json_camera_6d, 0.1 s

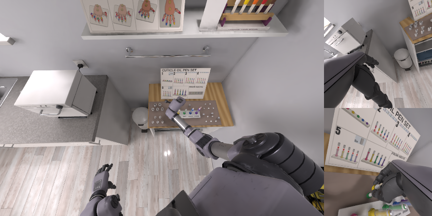R 137 -31 958, 0 40 92, 53 -78 34, 10, tips 15 32 124, 21 58 126, 5 57 125, -12 43 55, -28 41 51. L -290 395 625, 0 40 92, 41 84 -36, 96, tips 15 12 123, 26 -105 124, 5 -106 125, -16 -106 122, -40 -102 103. Base. Camera 960, 0 -40 -92
{"right": {"position": [0.137, -0.031, 0.958], "rotation": [-0.849, -0.482, 0.214, 0.528, -0.779, 0.339], "gripper": 0.010, "thumb": [0.015, 0.032, 0.124], "index": [0.021, 0.058, 0.126], "middle": [0.005, 0.057, 0.125], "ring": [-0.012, 0.043, 0.055], "little": [-0.028, 0.041, 0.051]}, "left": {"position": [-0.290, 0.395, 0.625], "rotation": [0.913, -0.374, 0.160, 0.407, 0.837, -0.365], "gripper": 0.096, "thumb": [0.015, 0.012, 0.123], "index": [0.026, -0.105, 0.124], "middle": [0.005, -0.106, 0.125], "ring": [-0.016, -0.106, 0.122], "little": [-0.040, -0.102, 0.103]}, "base": [0.000, 0.000, 0.000]}

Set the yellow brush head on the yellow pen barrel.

{"right": {"position": [0.139, -0.031, 0.947], "rotation": [-0.990, -0.132, 0.054, 0.143, -0.906, 0.398], "gripper": 0.000, "thumb": [0.017, 0.047, 0.119], "index": [0.020, 0.047, 0.122], "middle": [0.005, 0.052, 0.123], "ring": [-0.012, 0.044, 0.055], "little": [-0.028, 0.041, 0.051]}, "left": {"position": [-0.290, 0.395, 0.625], "rotation": [0.913, -0.374, 0.161, 0.407, 0.838, -0.364], "gripper": 0.096, "thumb": [0.015, 0.012, 0.123], "index": [0.026, -0.105, 0.124], "middle": [0.005, -0.106, 0.125], "ring": [-0.016, -0.106, 0.122], "little": [-0.040, -0.102, 0.103]}, "base": [0.000, 0.000, 0.000]}
